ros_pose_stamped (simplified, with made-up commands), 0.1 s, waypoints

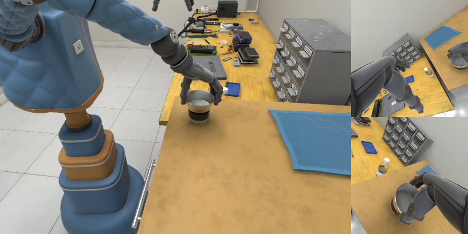R 564 -309 1084, 0 0 -100, 98 17 0, 83, tips 17 -3 123, 28 97 124, 6 97 124, -17 92 121. L 492 -81 1310, 0 0 -100, -100 0 0, 96, tips 17 13 122, 29 -106 123, 6 -107 125, -18 -107 121. Camera 474 -904 1459, 2 80 -60, 100 -4 -2
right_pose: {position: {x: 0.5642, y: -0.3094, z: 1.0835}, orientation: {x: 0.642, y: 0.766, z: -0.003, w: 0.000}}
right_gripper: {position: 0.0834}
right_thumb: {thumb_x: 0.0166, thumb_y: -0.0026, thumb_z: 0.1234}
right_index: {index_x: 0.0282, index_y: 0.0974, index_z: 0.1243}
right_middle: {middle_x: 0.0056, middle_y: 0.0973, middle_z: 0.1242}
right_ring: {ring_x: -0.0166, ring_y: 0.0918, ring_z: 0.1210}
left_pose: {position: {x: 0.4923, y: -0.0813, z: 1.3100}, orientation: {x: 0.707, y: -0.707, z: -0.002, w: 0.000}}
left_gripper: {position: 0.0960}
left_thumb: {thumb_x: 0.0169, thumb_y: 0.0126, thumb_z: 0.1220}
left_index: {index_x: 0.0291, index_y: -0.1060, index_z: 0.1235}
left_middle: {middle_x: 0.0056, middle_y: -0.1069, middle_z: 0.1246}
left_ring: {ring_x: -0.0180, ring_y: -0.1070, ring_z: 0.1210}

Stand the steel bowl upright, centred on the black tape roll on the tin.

right_pose: {position: {x: 0.5648, y: -0.3108, z: 1.0780}, orientation: {x: 0.648, y: 0.762, z: 0.000, w: 0.001}}
right_gripper: {position: 0.0695}
right_thumb: {thumb_x: 0.0169, thumb_y: 0.0112, thumb_z: 0.1251}
right_index: {index_x: 0.0274, index_y: 0.0896, index_z: 0.1259}
right_middle: {middle_x: 0.0056, middle_y: 0.0926, middle_z: 0.1244}
right_ring: {ring_x: -0.0171, ring_y: 0.0922, ring_z: 0.1211}
left_pose: {position: {x: 0.4920, y: -0.0818, z: 1.3104}, orientation: {x: 0.707, y: -0.707, z: -0.001, w: 0.000}}
